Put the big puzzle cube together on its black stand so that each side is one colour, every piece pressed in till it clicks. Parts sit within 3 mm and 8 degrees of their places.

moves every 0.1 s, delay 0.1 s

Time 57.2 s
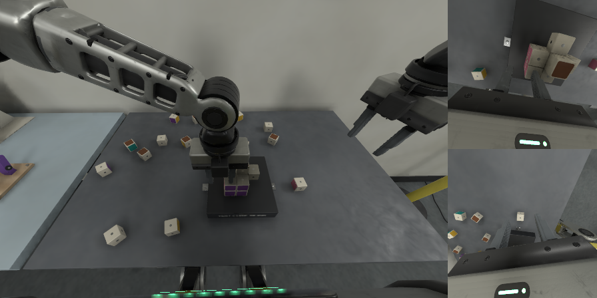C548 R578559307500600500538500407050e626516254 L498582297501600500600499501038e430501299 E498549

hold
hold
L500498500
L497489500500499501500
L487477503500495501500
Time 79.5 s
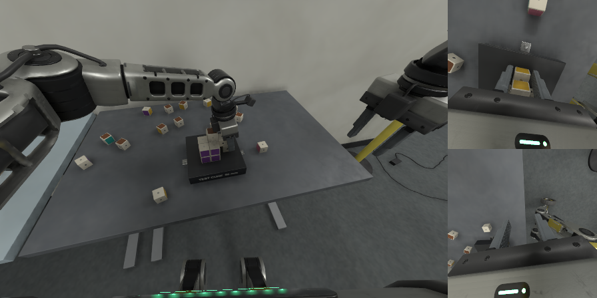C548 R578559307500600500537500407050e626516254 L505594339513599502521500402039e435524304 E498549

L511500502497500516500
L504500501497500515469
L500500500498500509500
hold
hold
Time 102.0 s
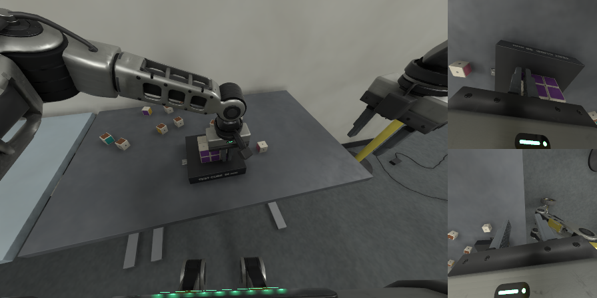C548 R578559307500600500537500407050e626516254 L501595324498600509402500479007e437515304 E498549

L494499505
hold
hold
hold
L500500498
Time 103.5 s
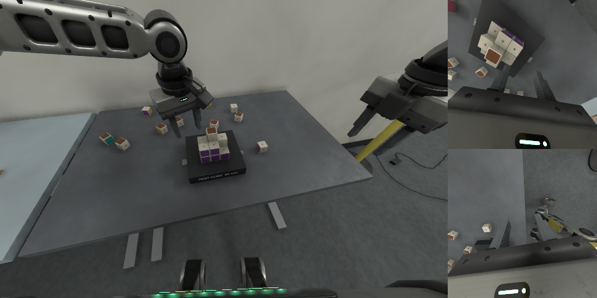C548 R578559307500600500537500407050e626516254 L475568327499600508417503444050e411501292 E498549

L437500516498480499500e465507477
L437501516499479499500e469509478
L437500516499479499500e474507479
L437500515499480499500
L438500515499480500500
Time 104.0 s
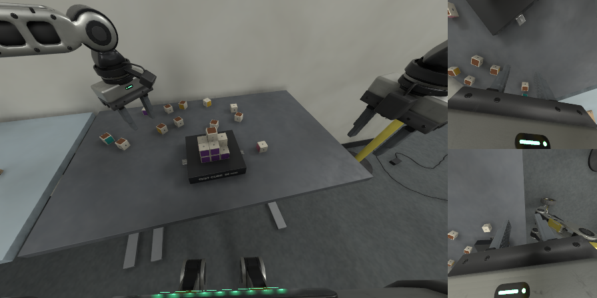C548 R578559307500600500537500407050e626516254 L437567337500600504448503415050e393505280 E498549

L437501516499479500500
L437502516499479500500e491506491
L437502516499480500500e496504497
L438501516499480500500e499505500
L439502515499480500500e503506507
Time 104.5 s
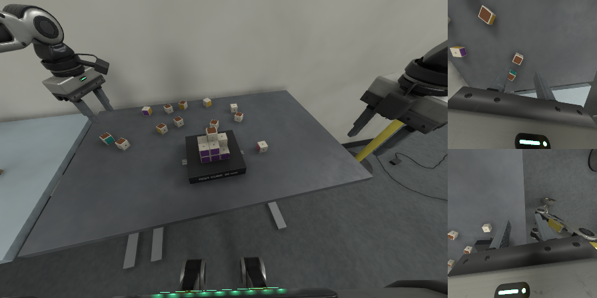C548 R578559307500600500537500407050e626516254 L403568345500600502484502401050e386509274 E498549

L442502515499481500500e508507512
L453502513499484500500e512506515
L467503510500489500500
L483502506500494501500
L495500502
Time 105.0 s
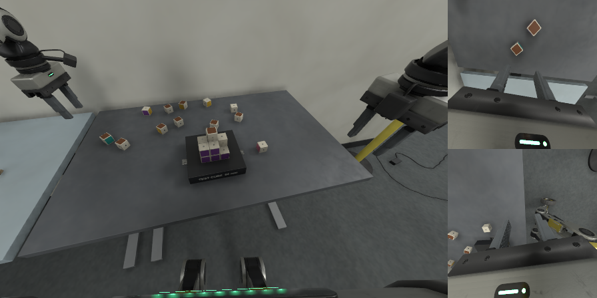C548 R578559307500600500537500407050e626516254 L377569351501600500513500401050e390513280 E498549

L500499501
hold
hold
hold
B502500492
B504500479
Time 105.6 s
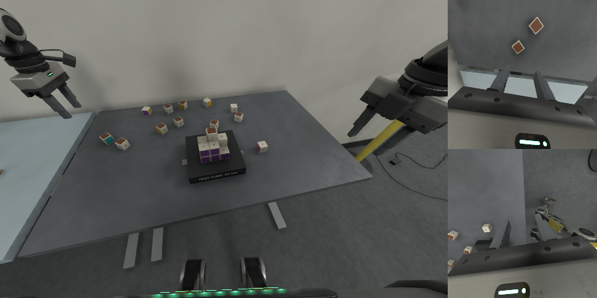C548 R578559307500600500537500407050e626516254 L377569352500600500514500401050e391513281 E498549

B507500464
R501500500 L502500501 B509500451
R501500499 B511499440
L501500501 B512499433
L501500501 B513499429
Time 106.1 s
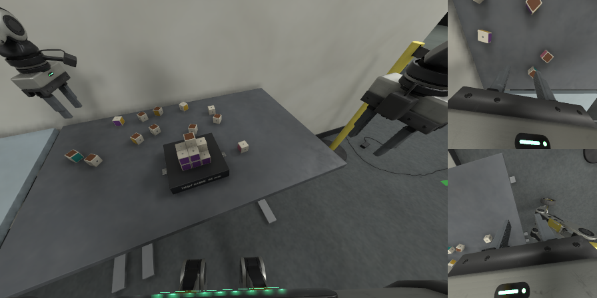C548 R579559306500600500537500407050e626517254 L377569352500600500514500401050e391513281 E498549

B513499428
B512499431
B511499438
B509500447
R500500500 B507500458
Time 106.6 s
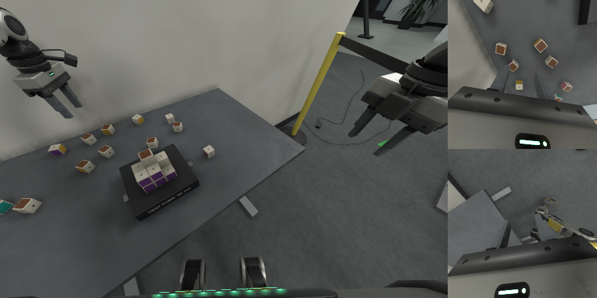C548 R579559306500600500537500407050e626517254 L377569352500600499514499401050e391513282 E498549

L499500499 B505500472
R500500500 B502500487
R499500501 L498500499 B500500490
B500500478
B500500460
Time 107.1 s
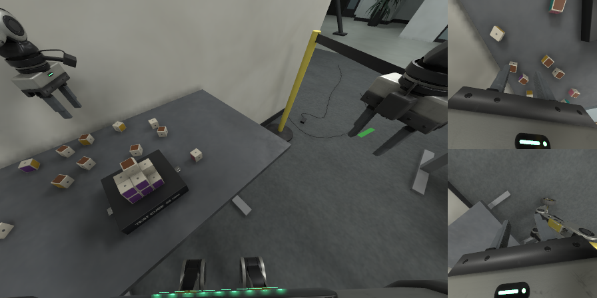C548 R579559307500600500537500407050e626517255 L377569352500600500514500401050e391513281 E498549

R502501500 L503500502 B500500446
R501500499 B500500438
L501500500 B500500437
B500500443
B500500454
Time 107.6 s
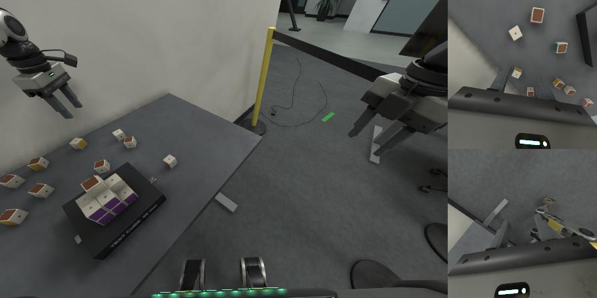C548 R579559306500600500537500407050e625517257 L377569352500600500514500401050e390513279 E498549

B500500470
L498500499
R499500501
L498500499
hold
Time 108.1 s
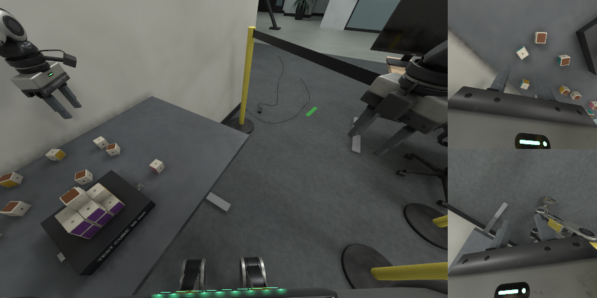C548 R578559307500600500537500407050e626517254 L377569352500600500514500401050e391513281 E498549

hold
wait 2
E510500
E534499
E568497
E600496
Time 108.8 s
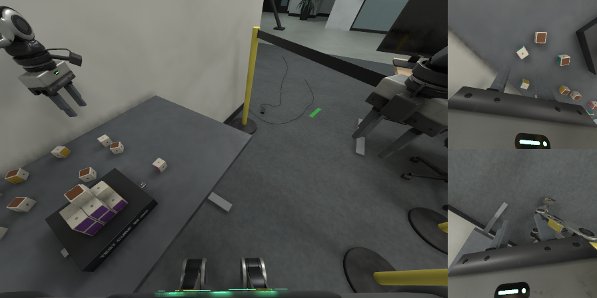C548 R582559303500600500533500406050e627516249 L382569357500600500509500400050e393513286 E501549

E622495
E628496
E616496
E589497
E553498
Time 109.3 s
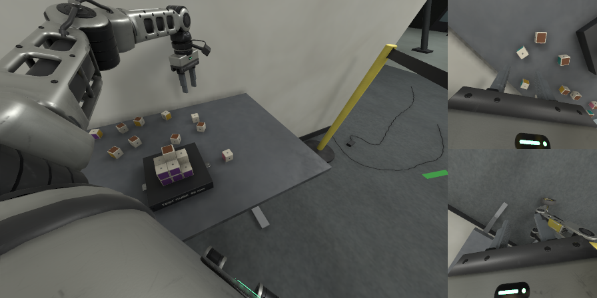C546 R609559243500600500474500403050e615517173 L475569400500600500451500413050e444514335 E535547

hold
hold
hold
hold
hold
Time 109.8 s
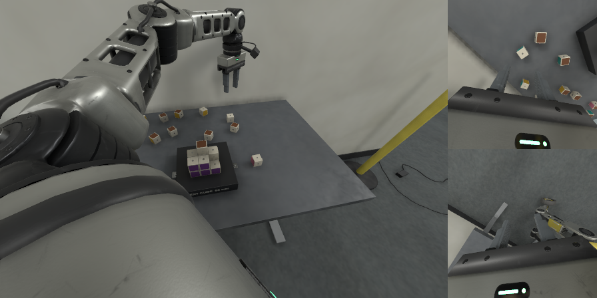C546 R610559223500600500457500410050e603517152 L507570402500600500436500423050e464514344 E546547

hold
L504500487500503500500
L509500473500507500500
L514499460500511500500
L517500451500513500500
L518502447500514500500e483494497
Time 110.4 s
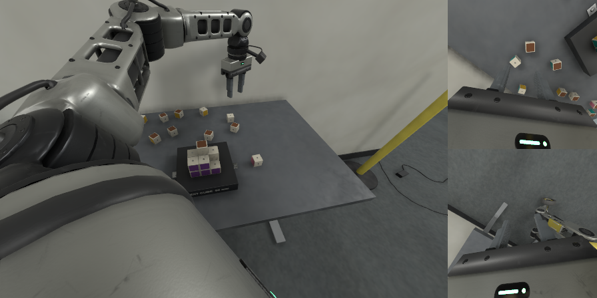C546 R610559223500600500457500410050e603517152 L512570389500600500427500431050e457512343 E546547

L518504446499514500500e489494497
L519508446499514500500e496497499
L518512447499514500500
L518516449499514500500
L518521450499514500500
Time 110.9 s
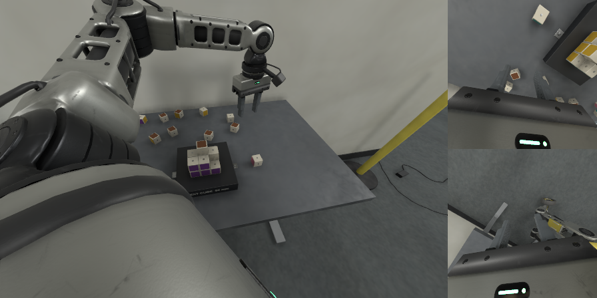C546 R610559223500600500457500410050e603517152 L521574360500600500412500453050e452511342 E546547

L517528454499513500500e515502502
L514534459499512500500
L510536471500510500500
L506534483500507500500
L502526493
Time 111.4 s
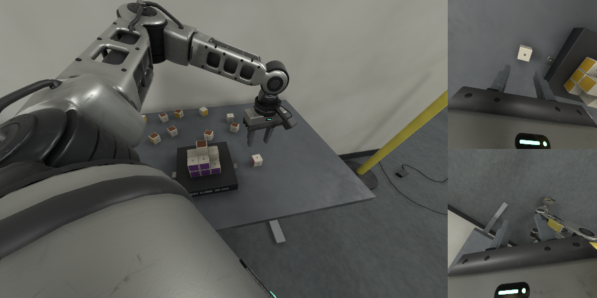C546 R610559223500600500457500410050e603517152 L529590339499600500404499473050e460513344 E546547

L500516498
L500507500
hold
hold
L499511500
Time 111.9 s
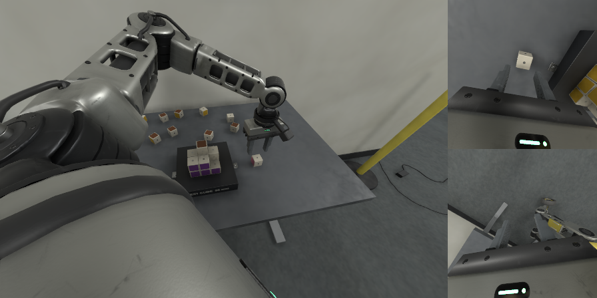C546 R610559223500600500457500410050e603517152 L529596338499600500403499474050e462517344 E546547

L499521500500500499500
L499518500
L500508500500500500470
L500502500
hold
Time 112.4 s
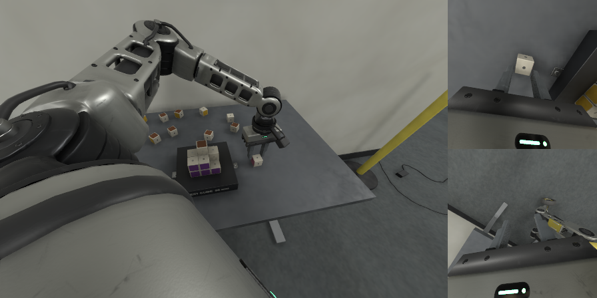C546 R610559223500600500457500410050e603517152 L529603338500600500403500474031e463520345 E546547

hold
L500498500
L500487500498500499500
L499473500496500497500e487488498
L496459500492500495500
L493449501488500493500
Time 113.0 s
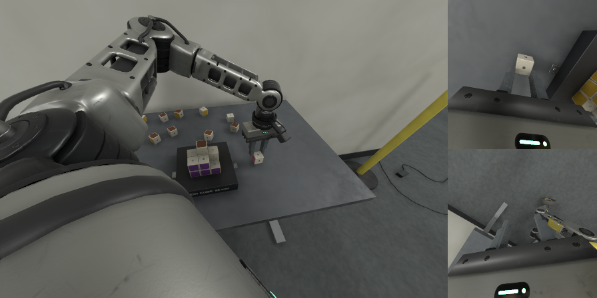C546 R610559223500600500457500410050e603517152 L529599338501600498403500475030e460517344 E546547

L488446501484501491500
L484448501483501490500
L480453501482501489500e463501491
L476458501481500489500
L473465501481500488500
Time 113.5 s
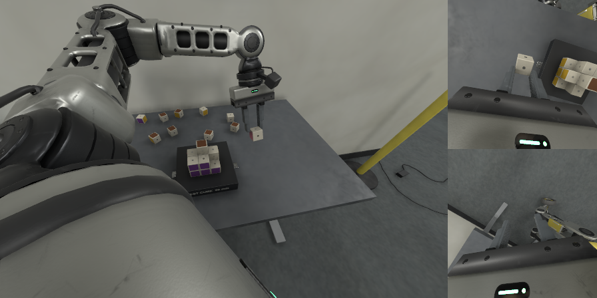C546 R610559223500600500457500410050e603517152 L521569339519594470404511474030e440516341 E546547

L470472501481501488500
L467480502480501488500
L466487502480501488500
L468494502481500489500
L470498501483500490500
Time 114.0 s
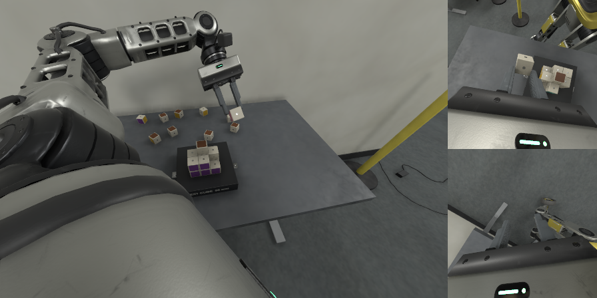C546 R610559223500600500457500410050e603517152 L505556339538570440408522469030e423523334 E546547

L476500501486500492500
L484500501491500494500
L492500500495501497500
hold
hold
